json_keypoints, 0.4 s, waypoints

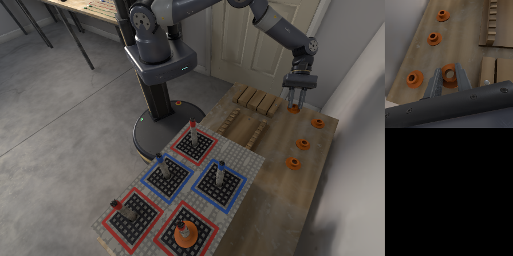R 593 363 63, 54 -50 -68, -67 -74 1, 26. Base. Camera 850 -226 609, -56 27 -79, 50 86 -6
{"arm": {"points": [527.6, 423.4, 144.0, 608.2, 380.6, 62.6, 577.2, 346.3, 63.1]}, "base": [0.0, 0.0, 0.000]}

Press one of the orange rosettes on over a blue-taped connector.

{"arm": {"points": [576.0, 314.6, 230.0, 630.7, 250.0, 144.4, 615.2, 237.5, 146.3]}, "base": [-0.2, 0.0, 0.000]}
